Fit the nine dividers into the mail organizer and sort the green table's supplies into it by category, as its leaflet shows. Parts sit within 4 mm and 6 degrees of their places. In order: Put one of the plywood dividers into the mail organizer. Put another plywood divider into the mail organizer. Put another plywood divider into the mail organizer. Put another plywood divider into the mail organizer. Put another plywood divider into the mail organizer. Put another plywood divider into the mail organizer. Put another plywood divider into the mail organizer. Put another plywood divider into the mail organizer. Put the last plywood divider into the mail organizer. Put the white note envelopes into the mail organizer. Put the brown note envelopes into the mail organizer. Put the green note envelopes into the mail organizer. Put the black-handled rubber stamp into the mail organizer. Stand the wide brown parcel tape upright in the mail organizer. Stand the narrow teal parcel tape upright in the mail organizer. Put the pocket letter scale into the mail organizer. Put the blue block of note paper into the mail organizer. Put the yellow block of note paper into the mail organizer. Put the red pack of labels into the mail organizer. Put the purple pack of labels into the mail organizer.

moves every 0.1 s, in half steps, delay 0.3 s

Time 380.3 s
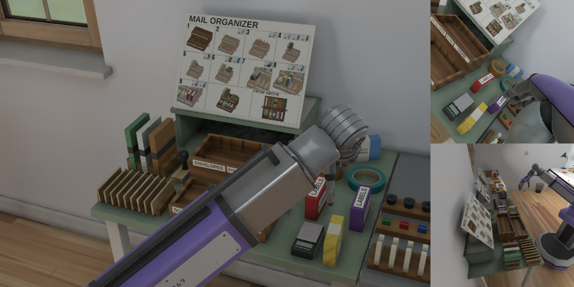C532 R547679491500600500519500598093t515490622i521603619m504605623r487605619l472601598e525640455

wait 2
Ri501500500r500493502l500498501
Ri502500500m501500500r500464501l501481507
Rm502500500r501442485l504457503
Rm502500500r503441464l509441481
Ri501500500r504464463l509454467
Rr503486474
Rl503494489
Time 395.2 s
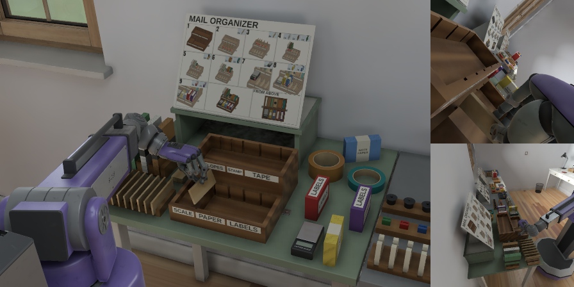C532 R472730570534591476591462483003t516540622i523560622m506556623r492529566l483531558e427688559

R500506500500498500500
R496504500500494500500
R496502500500494500500
R502502498500500500500
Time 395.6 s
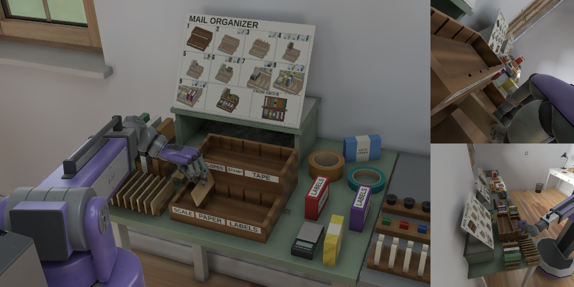C532 R472732571534591477591462485003t515540622i523559622m506556624r492530566l483531558e426689559

hold
hold
hold
R502496500498502500500
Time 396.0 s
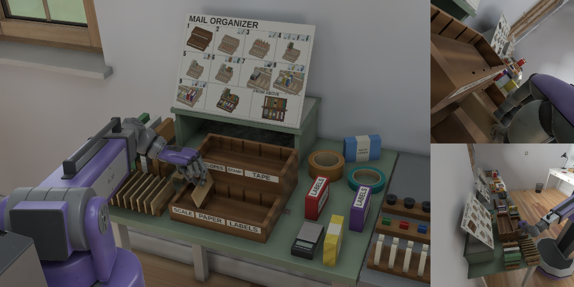C532 R472732571535591477591462487003t515540622i523559622m506556624r492530566l483531558e426690558

R502494500496506500500
R502494500496506502500
R502494498494506502500
R502492498494506502500
R502492500494506502500
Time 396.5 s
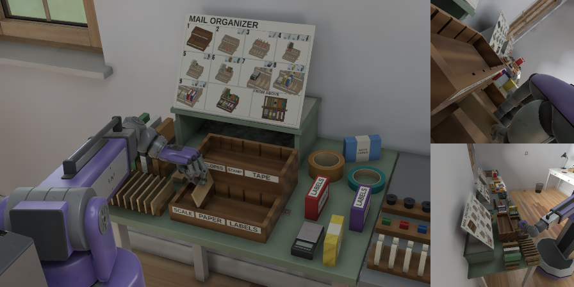C532 R472732571534590474591461485003t515540622i523559622m506556624r492530566l483531558e427690560

R502492500494506500500
R502494500496506500500
R502494498496506502500
R504494498496504502500t500505499i500498500m500495498
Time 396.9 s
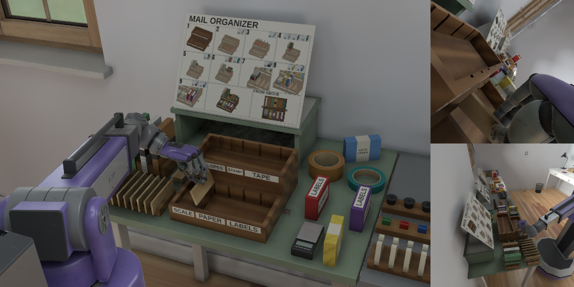C532 R472731571532590469591462483003t515540622i523559622m506556624r492530566l483531558e427689564

R502496498496502500500
R502498498
R500500498500500500500
hold
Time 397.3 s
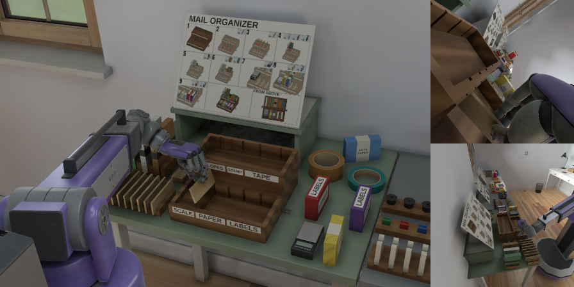C532 R473730571530589465590462481003t515540622i523559622m506556624r492530566l483531558e428689566

hold
hold
R502498498504498500500
R502500496512496501500
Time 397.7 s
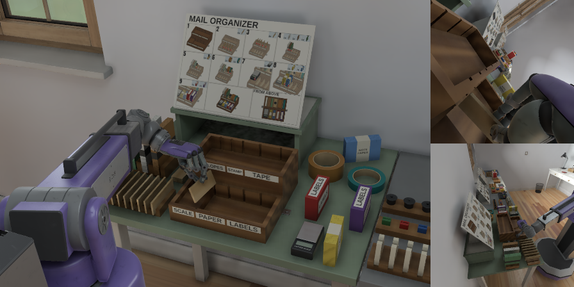C532 R472730571530588465590461481003t515539622i523559622m506556624r492530566l483531558e428689566

R500502496514496501500
R500502496
R500504498
R502506498
R500506500500498502500
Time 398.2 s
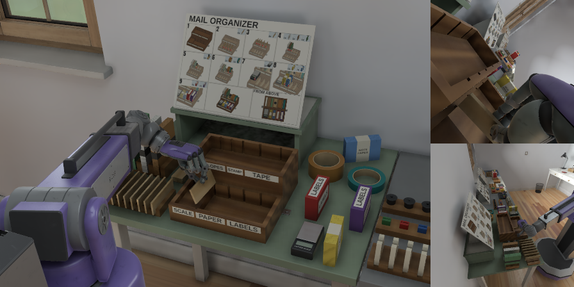C532 R472730571531591471591463480003t515539622i523559622m506556624r492530566l483531558e428688563

R498504500502494502500
R498502500502494500500
R500502498500500500500
R502500498t500506498m500496498
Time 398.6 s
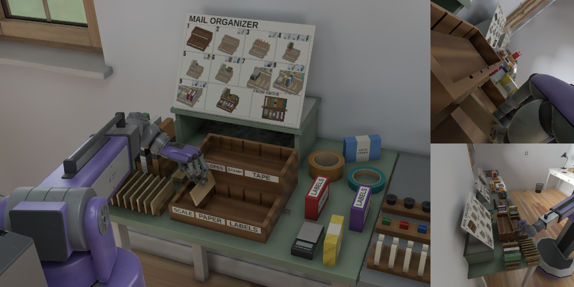C532 R472732571531591472591464481003t515539622i523559622m506556624r492530566l483531558e428689562

hold
hold
hold
R502500498502500500500
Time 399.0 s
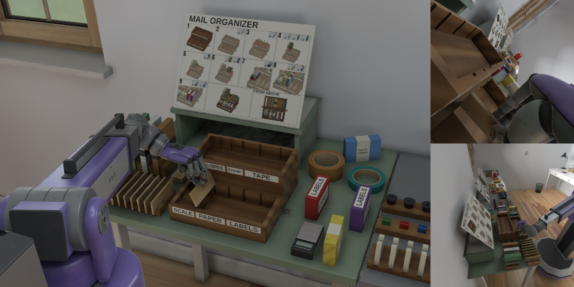C532 R472732571531591472591464482003t515539622i523559622m506555623r492530566l483531558e428689562

R504500498506500500500
R502502498508500500500
R500504496510500499500
R498504496510504497500
R498502498506508496500
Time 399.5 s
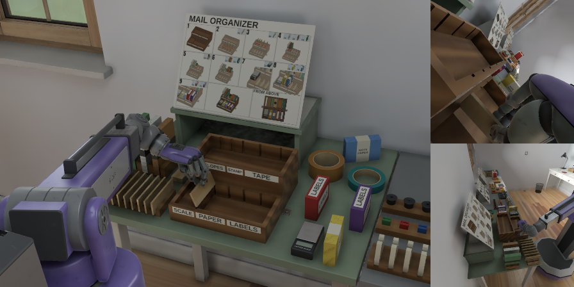C532 R472732571531592475591464481003t515539622i523559622m507555623r492530566l483531558e428689561

R498502500504506498500
R500502498504502498500
R502502496504498498500t502506497i500499500
R502500496
